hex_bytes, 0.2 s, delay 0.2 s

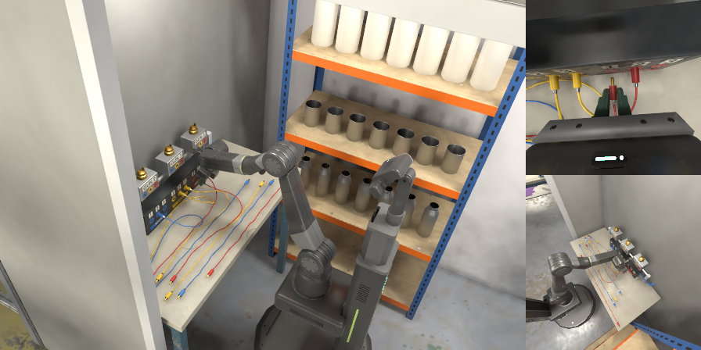R -207 1390 1538, -33 93 18, 48 0 88, 12. Base. Camera 2256, 3 66 75, 100 -4 0

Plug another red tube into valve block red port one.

87380482A800800800FF7800800800
